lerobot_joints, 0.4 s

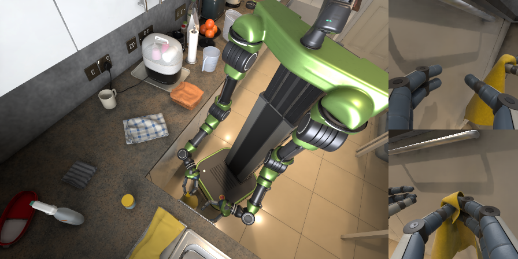R joints -14 -3 63 94 -73 -21, 472 60 772, 67 72 -16, 72 -69 -6, 0, tips 0 -4 145, 12 3 147, -12 4 147. L joints 32 -14 68 90 -89 -30, 445 194 762, 95 -30 -8, -29 -95 7, 34, tips 0 26 145, 12 -25 147, -12 -25 147. Torso joints 638. Base. Camera 678 267 1903, -35 -42 -84, -84 53 9
{"right_j1.pos": -13.6, "right_j2.pos": -2.6, "right_j3.pos": 63.2, "right_j4.pos": 94.1, "right_j5.pos": -73.5, "right_j6.pos": -20.7, "right_grip.pos": 0, "right_thumb_x.pos": 0.0, "right_thumb_y.pos": -4.1, "right_thumb_z.pos": 145.1, "right_index_x.pos": 11.5, "right_index_y.pos": 3.1, "right_index_z.pos": 146.5, "right_middle_x.pos": -11.5, "right_middle_y.pos": 4.4, "right_middle_z.pos": 147.2, "left_j1.pos": 31.9, "left_j2.pos": -13.8, "left_j3.pos": 68.0, "left_j4.pos": 89.7, "left_j5.pos": -88.7, "left_j6.pos": -29.9, "left_grip.pos": 27, "left_thumb_x.pos": 0.0, "left_thumb_y.pos": 26.2, "left_thumb_z.pos": 145.4, "left_index_x.pos": 11.5, "left_index_y.pos": -25.1, "left_index_z.pos": 146.7, "left_middle_x.pos": -11.5, "left_middle_y.pos": -25.4, "left_middle_z.pos": 146.9, "t1.pos": 637.8, "forward.pos": 0.0, "left.pos": 0.0, "turn_left.pos": 0.0}

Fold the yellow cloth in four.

{"right_j1.pos": -13.7, "right_j2.pos": -3.0, "right_j3.pos": 64.2, "right_j4.pos": 94.0, "right_j5.pos": -73.3, "right_j6.pos": -20.0, "right_grip.pos": 0, "right_thumb_x.pos": 0.0, "right_thumb_y.pos": 23.9, "right_thumb_z.pos": 126.0, "right_index_x.pos": 11.5, "right_index_y.pos": -19.6, "right_index_z.pos": 133.1, "right_middle_x.pos": -11.5, "right_middle_y.pos": -20.7, "right_middle_z.pos": 132.6, "left_j1.pos": 31.8, "left_j2.pos": -14.1, "left_j3.pos": 68.9, "left_j4.pos": 89.7, "left_j5.pos": -88.7, "left_j6.pos": -29.3, "left_grip.pos": 27, "left_thumb_x.pos": 0.0, "left_thumb_y.pos": 25.8, "left_thumb_z.pos": 145.5, "left_index_x.pos": 11.5, "left_index_y.pos": -25.4, "left_index_z.pos": 147.2, "left_middle_x.pos": -11.5, "left_middle_y.pos": -25.8, "left_middle_z.pos": 146.2, "t1.pos": 680.7, "forward.pos": 0.0, "left.pos": 0.0, "turn_left.pos": 0.0}
